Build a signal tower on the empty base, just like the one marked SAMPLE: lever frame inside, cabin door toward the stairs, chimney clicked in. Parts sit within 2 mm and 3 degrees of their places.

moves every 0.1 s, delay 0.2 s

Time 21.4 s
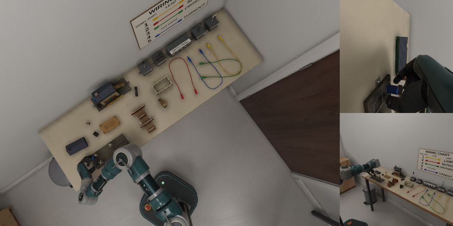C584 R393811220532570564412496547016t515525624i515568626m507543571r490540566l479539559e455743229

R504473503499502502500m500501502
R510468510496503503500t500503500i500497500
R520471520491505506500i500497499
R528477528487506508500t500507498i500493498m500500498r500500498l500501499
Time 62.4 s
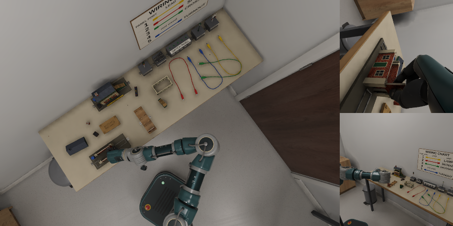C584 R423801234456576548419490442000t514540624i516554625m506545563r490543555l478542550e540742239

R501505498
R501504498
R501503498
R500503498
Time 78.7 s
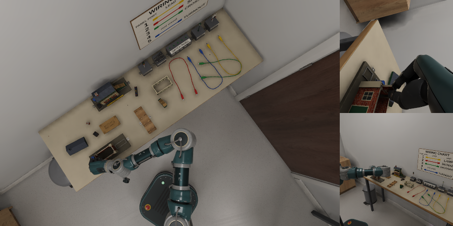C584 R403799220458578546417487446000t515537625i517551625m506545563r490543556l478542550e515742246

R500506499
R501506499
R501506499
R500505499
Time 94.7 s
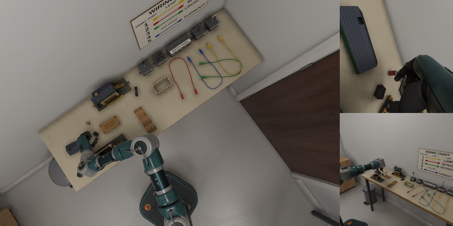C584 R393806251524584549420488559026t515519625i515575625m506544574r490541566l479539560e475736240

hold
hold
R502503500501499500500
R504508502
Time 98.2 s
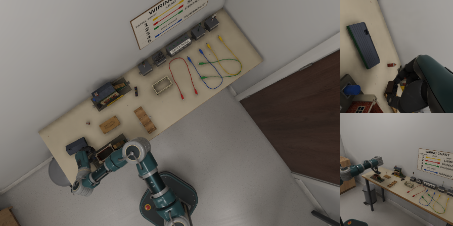C584 R397795230531584545432487572011t515529624i515566625m506545565r490542558l478541553e465733235

R502524473500506500500i502490497m500500499l500500499e474494479
R502528485500504499500e481498484
R501526493e488505490
R501520497500501500500
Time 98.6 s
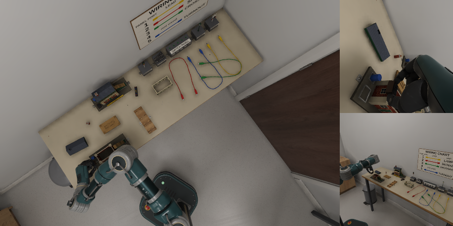C584 R398799214537584541441487580011t515530624i515566625m507545563r490543557l478542551e452730227

R501515498t500507498i501493498
R500507498t500504499i500496499m500500501l501500501
R500502498m500500502r500499501l501499502
Rm500499503r500499502
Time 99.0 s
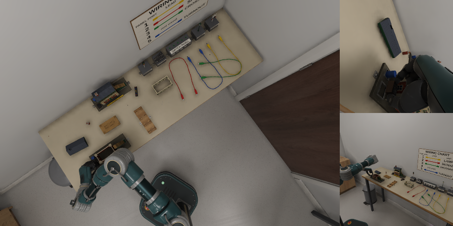C584 R399808212538583540443487581011t515530624i515566625m507545563r490543556l478542551e449733224

hold
R500500499
R500501499499500500500
R501502500498500499500
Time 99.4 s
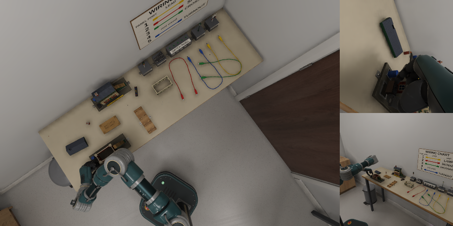C584 R399809212538583540442488581011t515529624i515566625m507544566r490542558l479541553e449733224

R502503500498499498500
R502503500498499498500
R501503499
R500504499
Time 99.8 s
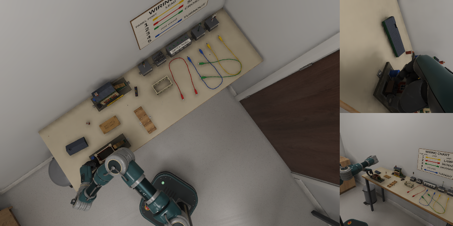C584 R399810212539584538442491581011t515529624i515566625m507544566r490542558l479541553e449734224

R500505498
R501505498
hold
hold
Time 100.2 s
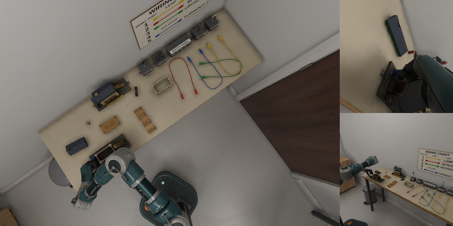C584 R399812212540584537442492581011t515529624i515566625m507544566r490542558l479541553e449735224

Rt500503499i501496499m500500501r500500501l500500501
Rt500501500i500499500r500500501
Rt500499500i500501500m500500499r500500499l500500499
Rt500499500i500501500m500500499r500500499l500500499
R500500499t500498500i500502500
Rt501497500i500502500
Rt501496500i500503500
Rt501496500i500501500
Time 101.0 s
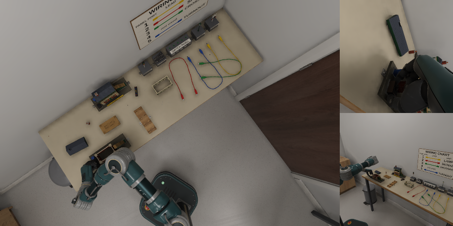C584 R399812212540584537441492581013t514528624i515569625m507544565r490542558l478541553e449735224

Rt501496501i500499500
Rt501496501i500499500m500500501r500500501l501500501
Rt500498500m500500505r500500502l501499504
Ri500501500m500500506
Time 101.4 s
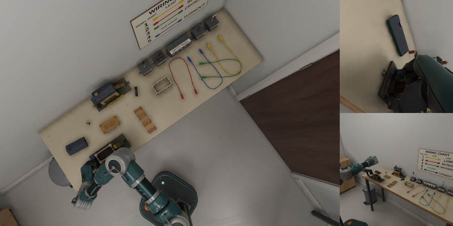C584 R399813212540584537441492581018t515524624i515570625m507544565r490542558l478541553e449735224

Rm500500506r500500502l500500503
Rt500499500i500501500m500499503r500500502l500500503
R500494499t500494500i500507500m500500502l500500502
R500486499t500488500i500512500m500500502r500500502l500500502
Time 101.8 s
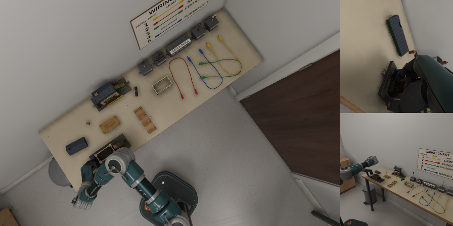C584 R399812212540584537441492581020t515522624i515571625m507543571r490542561l479540556e449735224

R501475501499501501500t500484500i500516500r500500502
R503468504498501502500t500486500i500513500r500500502e511480508
R507465513496501506500i500508500l501499501e524477517
R510468524493500510500r500499501e540479526
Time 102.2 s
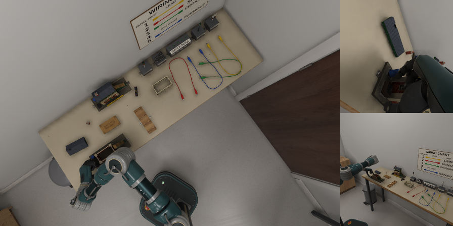C584 R399807212539584537442492581036t515511624i515583625m507543574r490542563l478540559e451733225

R514477532490500513500r500499501
R515485535489501515500r500499501
R516494535488501515500r500499501
R515499535488501516500
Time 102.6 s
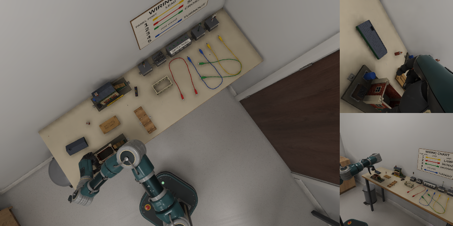C584 R402795221528592528443492582049t515503624i515591625m507543574r490541565l479539560e466724235

R515502534489501516500e563509517
R516502535489501516500e561510511
R516502535489500516500e559512506
R516503535489500516500
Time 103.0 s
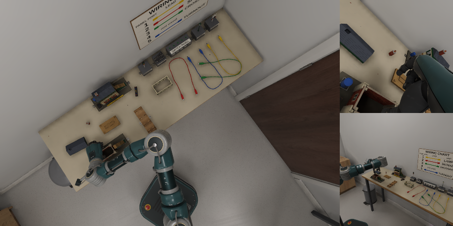C584 R408794236507599512446494584049t515503624i515591625m507543574r490540566l479539560e492727244

R515504535490501516500
R515503535490501516500
R515504534490501515500
R515506533490501515500
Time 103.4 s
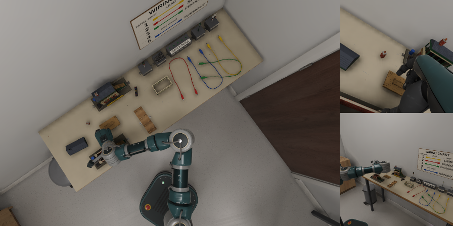C584 R413796250485599496447495585049t515503624i515591625m507543574r490540566l479539560e515732246

R513509530491501514500
R512512527492501513500
R510515521494501511500
R508518516496500508500
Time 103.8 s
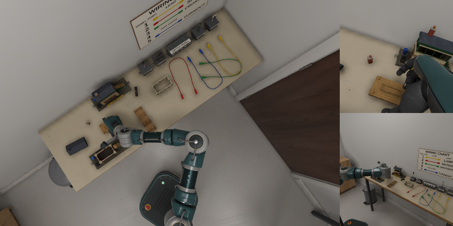C584 R418798264465592482449497586049t515503624i515591625m507543574r490540566l479539560e530737243

R505517509497500505500
R503515504
R501510500
hold
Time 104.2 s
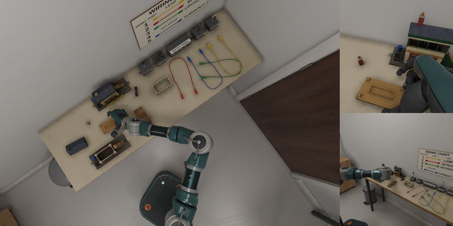C584 R421804271455586476449497586049t515503624i515591625m507543574r490540566l479539560e533739242

hold
R500500498
R497503496
R493506494501499501500e492498503
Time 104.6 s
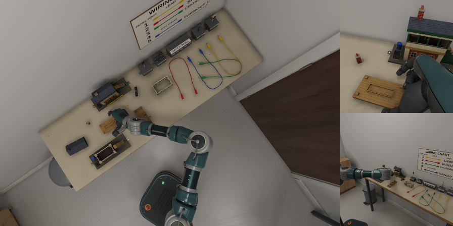C584 R421808272454585476450497586049t515503624i515591625m507543574r490540566l479539560e532740242

R490509493e489500503
R489510493501499500500
R491511492
R492508493t500504500i500497500
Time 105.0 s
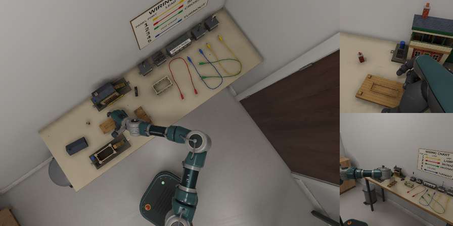C584 R419810270453585476449496586049t515503624i515591625m507543574r490540566l479539560e529740243

R494506495t500505500i500496500
R496505496t501511500i501489500m500500498r500501498l500501498
R498502497t500501500i500499500m500501500r500500501l500501500
Rr500500501l500500501
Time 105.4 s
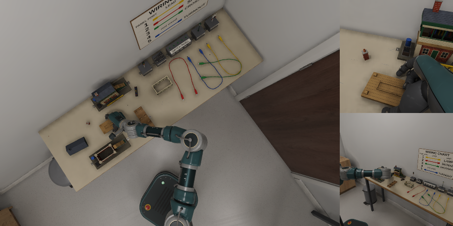C584 R415814268454585476448496586046t515505624i515589625m507543574r490540566l479539560e526741244

Rt499497500l500499501
Rt499502500i500496500
Rt499505500
Ri500495500
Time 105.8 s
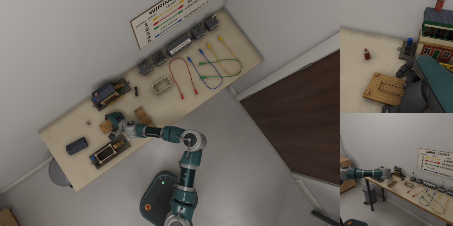C584 R415814268454585476448496586042t516508624i515587625m507544574r490540566l479539560e525742244

Rt499505500i500495500
Rt499505500i500495500
Rt499501500i500499500
Rt499508500i501493500m500499499r500500499l500501499
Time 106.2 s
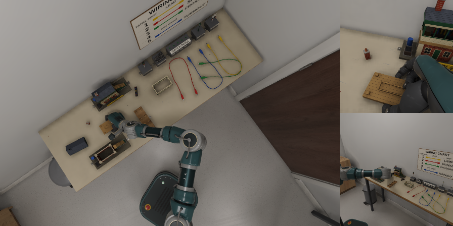C584 R415814268454585475448497586038t516510624i515581625m507544574r490540566l479539560e525742244

Rt499516499i501485498m500500497r500500497l501500497
Rt500522498i502481497l501500497
Rt500522497m500500497r500500497l501501497
Rt500523497i502481497m500500497r500500497l501500497
Rm500500497r500500497l500500498
Ri502480496m500500497r500500497l500500498
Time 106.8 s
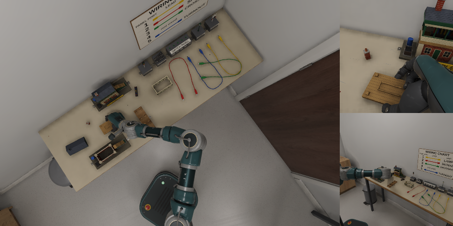C584 R415814268454585475448497586035t517511624i515578625m507544571r490540563l479540556e525742244

R500500499m500500497r500500497l500500498
R500494499
R500485497m500500497r500501498l500501498
R500476489
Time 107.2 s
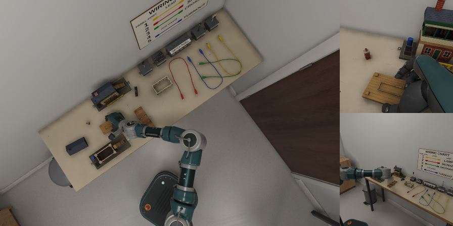C584 R415814268454585475448497586035t517511624i515578625m507544567r491540559l479539553e525742244

R500472480501499501500t501523496m500501497
R499470470r499501499l500501499
R498470463500498500500
R497470457
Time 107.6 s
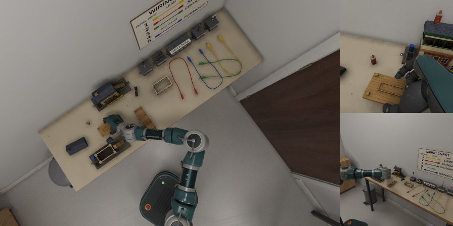C584 R414805263453585476448495585035t516511624i516578625m507545563r491541557l479540552e528740243

R497471455t502522497r500501499
R498476455499498500500e500495501
R498482456e497495501
R498494461e493498502
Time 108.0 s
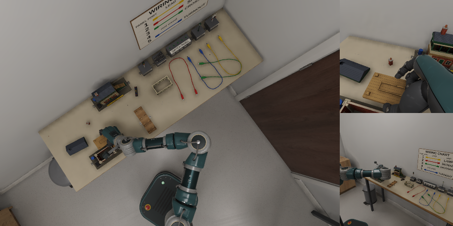C584 R414793245453585475447495585035t516512624i515579625m507545563r490542556l478541551e531738243

R498505467500499500500e491501502
R499514477
R500518487500499500500
R501518494
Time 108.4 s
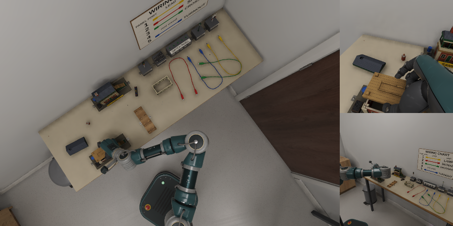C584 R413792231454585474445496584035t516512624i515579625m507545563r490542556l478541551e529737243

R500514497
R500507498
hold
hold
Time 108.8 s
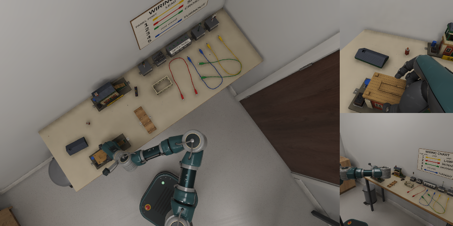C584 R413799229454585474445496583035t516512624i515579625m507545563r490542556l478541551e526739244

hold
R500500499
R500501499499500499500
R500503499
R500504499
R500505499
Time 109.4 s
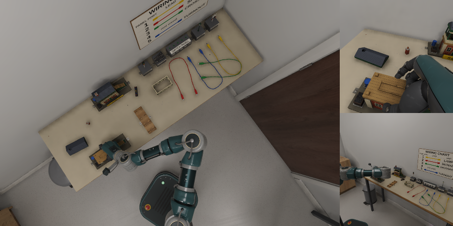C584 R413799229454585473445497583035t516512624i515579625m507545563r490542556l478541551e526739244

R500504499
R500504499499500500500
hold
R501501499500500500500
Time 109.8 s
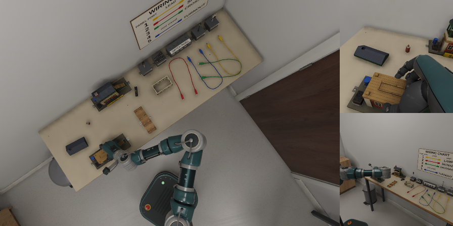C584 R413801229455585473445497583035t516512624i515579625m507545563r490542556l478541551e525740244

Rt503522497i501480496r500501500l500501500
hold
Rt502517498i501485498
Rt500506500i501495500l500499500
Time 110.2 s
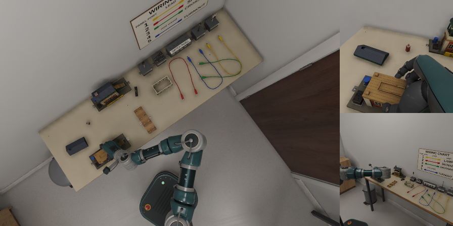C584 R413802229455585472445498583035t517511624i515579625m507545563r490543556l478542551e526740244

Rt499500500i501501500r500499500
Rt499499500i500501500
Rt499499500i500502500
Rt499498500i500502500
Rt499495500i500506500m500499502r500500501l501500501
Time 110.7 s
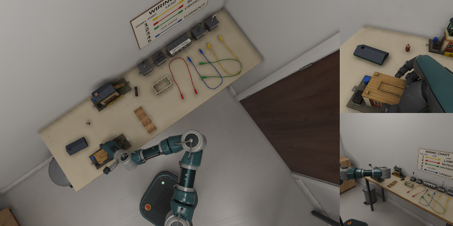C584 R413802229455585472445498583038t517510624i516581625m507545563r490542556l478541551e526740244

Rt499495500i500506500m500499506r500498503l501498503
Rt499498500m500498507r500499506l501498505
Rt499500500m500499507
Rm500500505r500500503
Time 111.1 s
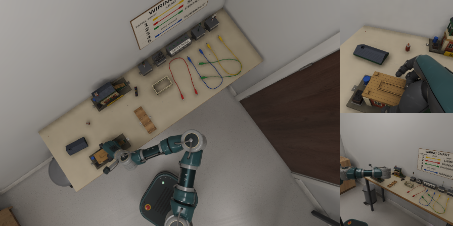C584 R413802229455585472445498583045t516505624i516587625m507544567r490541558l478540553e526740244

Rm499501504r500500503l500500502
Rr500500503
Rm500500501r500500504l500500502
Rr499500504
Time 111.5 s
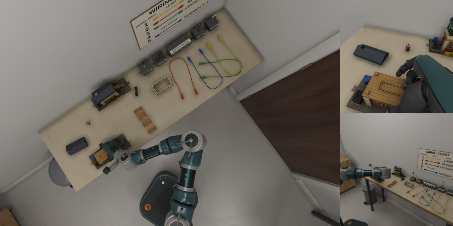C584 R413802229455585472445498583045t515505624i516587625m506543573r490540563l478539557e526740244

Rl501500502
hold
hold
Rr500500499
hold
